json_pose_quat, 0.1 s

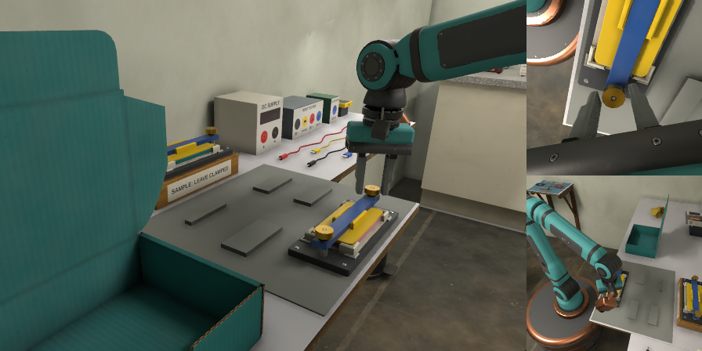R 344 -225 859, 0 0 -100, 98 18 0, 36. Camera 386 539 1160, 20 -91 -36, -97 -23 3
{"arm": {"position": [0.344, -0.225, 0.859], "rotation": [0.001, -0.640, -0.768, -0.001], "gripper": 0.036}}

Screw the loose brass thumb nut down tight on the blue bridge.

{"arm": {"position": [0.344, -0.224, 0.859], "rotation": [0.002, -0.401, -0.916, 0.000]}}
